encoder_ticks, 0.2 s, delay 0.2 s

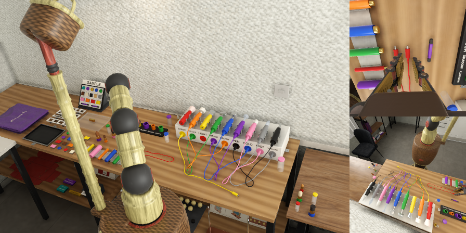R joints -40 36 30 71 0 43 -48, 540 434 53, -1 -1 -100, 100 -2 -1, 23. Torso joints 246. Base. Camera -702 -671 1319, 70 44 -57, 46 -88 -11
1588,2459,2393,2851,2047,2541,1498,23,246,0,0,2048

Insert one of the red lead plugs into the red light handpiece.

1588,2488,2402,2839,2047,2511,1498,23,246,0,0,2048
